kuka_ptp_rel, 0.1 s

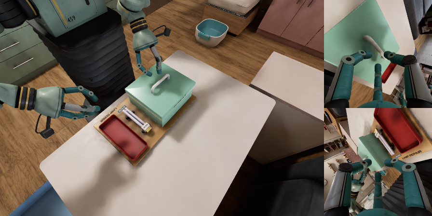R joints 95 77 -100 124 -86 43 16, 456 -231 186, 38 66 -64, -87 2 -49, 36, tips 0 -26 147, 22 13 146, -23 13 147. L joints 103 25 -105 128 -152 90 77, 496 33 175, 59 -18 -79, 79 -8 61, 32, tips 0 24 147, 21 -12 147, -21 -12 147. Torso joints 274. Base. Camera 805 -278 610, -34 39 -86, 76 65 -1

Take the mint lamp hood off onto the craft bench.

R: GRIP(35.6)
L: PTP_REL {A1 -0.99, A2 -0.17, A3 -0.37, A4 -1.25, A5 -0.64, A6 -0.82, A7 -0.28}
L: GRIP(32.4)
